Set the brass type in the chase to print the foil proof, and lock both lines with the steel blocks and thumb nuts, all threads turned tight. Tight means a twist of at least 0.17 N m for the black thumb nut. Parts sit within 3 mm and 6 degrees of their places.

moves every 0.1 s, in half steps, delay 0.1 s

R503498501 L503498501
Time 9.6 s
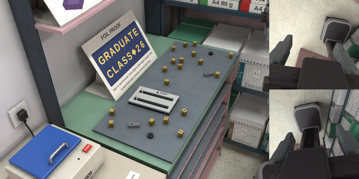C538 R636676546501600500528500596094e658552544 L594665417501600500527500596094e634553433

R503494496
R504486489
R514468473
R529444453
R554440446
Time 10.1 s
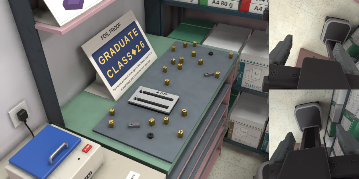C538 R638669540501600500528499596094e665547540 L594665417501600500527500596094e634553433

R580454449e590464480
R577474466
R556490482
R531498494
hold
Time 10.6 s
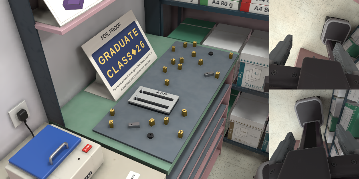C538 R654662532500600501528499596094e681541537 L594664417501600500527500596094e635553433

R503500501
hold
hold
hold
hold
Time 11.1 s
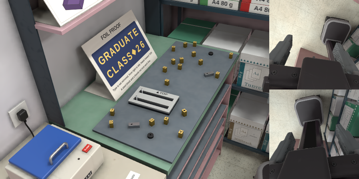C538 R654663532501600500528499596094e681541537 L594665417501600500527500596094e635553433

R505498502
hold
hold
hold
B500500498
B501501493
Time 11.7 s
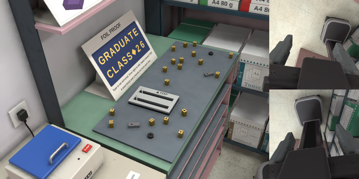C538 R654662532501600500528500596094e682541537 L594665417501600500527500596094e635553434

B502503485
B504505478
B505506470
B506507464
B507508457
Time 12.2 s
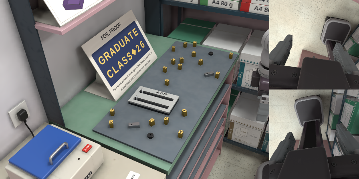C538 R656662534501600500537500593094e683541537 L584665426501600500536500593094e627553438

B508509450
B509510445
B509512440
B510513434
B512513430
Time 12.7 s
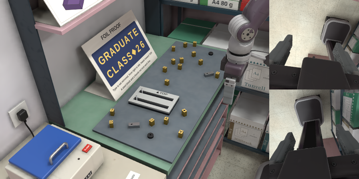C538 R659662540501600500556500583094e687541537 L567665449501600500555500583094e610553452

B513514426
B513514423
B513515420
B513515418
B514515416
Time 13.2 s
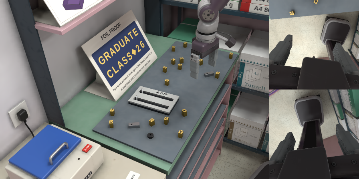C538 R665662545501600500576500565094e690541535 L552665482501600500575500566094e597553471

B514515417
B514516416
B513516417
B513515419
B513515421
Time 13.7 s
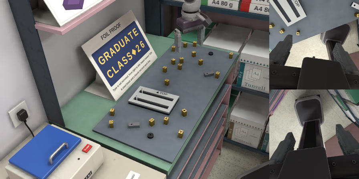C538 R674662550501600499592500538094e695541532 L546665525501600500592499539094e585553500

B513514423
B512513427
B511513431
B511512436
B510511441
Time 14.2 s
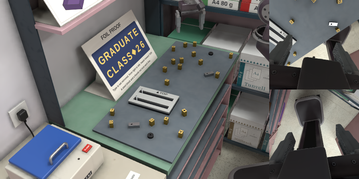C538 R682662551500600499599500511094e698541528 L553665562500600499599500512094e584553529

B508510446
B507509453
B507508459
B506507466
B504505473
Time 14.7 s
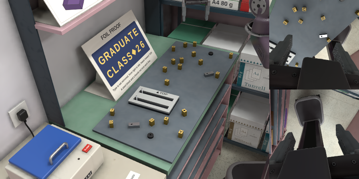C538 R688662550500600499600500493094e699541525 L563665586500600499600500494094e587553548

B503504480
B502503487
hold
hold
hold
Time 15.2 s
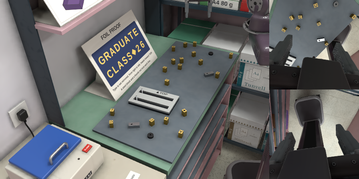C538 R689662550500600499599499487094e699541524 L566665592500600499599500488094e589553554

hold
hold
hold
L501508502500498500500
L503520505500494500460
L502546513500488500460
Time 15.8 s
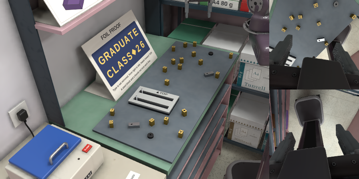C538 R690662550500600499599500488094e699541524 L566665592500600499599499489094e589554555

L501570522501480502460
L499584527501476502466
L500590529502476499500
L500590529503476501500
L502592528503474501500
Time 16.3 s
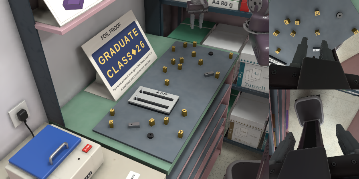C538 R689662550500600499599500488094e699541524 L566687599501600499600499509031e583572570

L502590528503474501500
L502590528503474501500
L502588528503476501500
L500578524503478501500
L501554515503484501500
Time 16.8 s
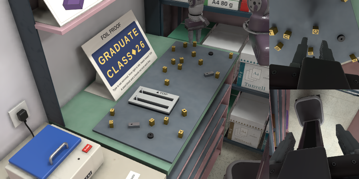C538 R689662550500600499599500488094e699541524 L566712607501600499595500532031e580594580

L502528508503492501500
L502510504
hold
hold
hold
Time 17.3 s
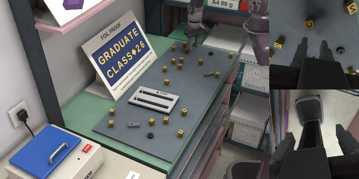C538 R690662550500600499599500488094e699541524 L566718609500600500593500537031e580598582

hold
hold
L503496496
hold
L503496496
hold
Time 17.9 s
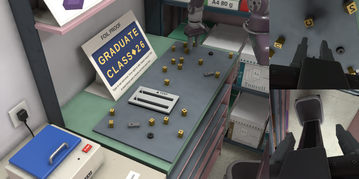C538 R690662550500600499599500488094e699541524 L566718609500600500593500537031e580597582

hold
L494492505500490500500
L484486514500478500500
L469492528500458500500
L456502538500442500500
L463506533500452500500
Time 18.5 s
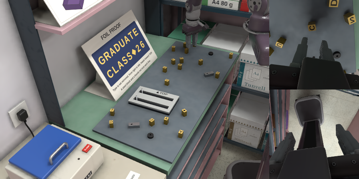C538 R690662550500600499599500488094e699541524 L563717612500600500585500553031e578598582

L476504520501470502500
L491500509501486502500
hold
hold
hold
